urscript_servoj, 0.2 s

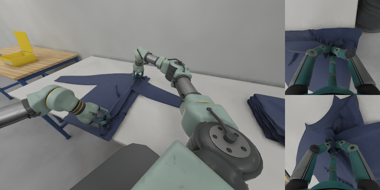R joints 87 48 -80 56 -135 87 15, 682 -506 65, 39 -17 -90, -76 50 -42, 4, tips 0 -6 147, 8 8 146, -10 7 146. L joints 94 15 -96 101 -98 70 -151, 437 -95 55, -9 -44 -89, -84 52 -17, 4, tips 0 4 146, 10 -8 147, -12 -7 146. Torso joints 266. Base. Head -41 41. Camera 91 -57 490, 57 -49 -66, -65 -76 0
servoj([1.5144, 0.8382, -1.3947, 0.9714, -2.3578, 1.5222, 0.2683]) # right
rq_move(248) # right
set_thumb([0.000, -0.006, 0.147]) # right
set_index([0.008, 0.008, 0.146]) # right
set_middle([-0.010, 0.007, 0.146]) # right
servoj([1.6428, 0.2645, -1.6734, 1.7547, -1.7031, 1.2148, -2.6385]) # left
rq_move(247) # left
set_thumb([0.000, 0.004, 0.146]) # left
set_index([0.010, -0.008, 0.147]) # left
set_middle([-0.012, -0.007, 0.146]) # left
set_torso([0.266])
set_base([0.000, 0.000, 0.0000])
set_head([-0.7081, 0.7171])

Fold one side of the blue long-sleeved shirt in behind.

servoj([1.4797, 0.8293, -1.3816, 0.9796, -2.3716, 1.4706, 0.3143]) # right
rq_move(213) # right
set_thumb([0.000, 0.018, 0.131]) # right
set_index([-0.019, -0.011, 0.124]) # right
set_middle([0.017, -0.010, 0.125]) # right
servoj([1.6140, 0.2817, -1.6736, 1.7450, -1.7063, 1.1891, -2.6628]) # left
rq_move(214) # left
set_thumb([0.000, -0.018, 0.131]) # left
set_index([-0.018, 0.010, 0.124]) # left
set_middle([0.016, 0.009, 0.125]) # left
set_base([0.000, 0.000, 0.0004])
